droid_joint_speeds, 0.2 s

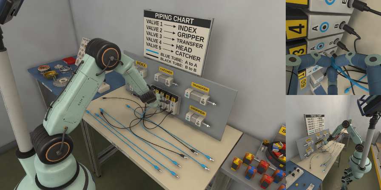R joints 4 30 110 -60 -21 -111, 624 26 118, 68 25 -69, -73 23 -64, 10, tips 0 -13 132, 12 5 133, -12 5 132. Torso joints 288. Base. Camera -125 -561 799, 61 58 -55, 69 -72 0

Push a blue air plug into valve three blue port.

[0.01, 0.02, -0.06, -0.17, 0.01, 0.13, 1.00, 0.000, 0.000, 0.000, -0.005, 0.001, -0.005, 0.005, -0.006, -0.005, 0.000, 0.000, 0.000, 0.00]
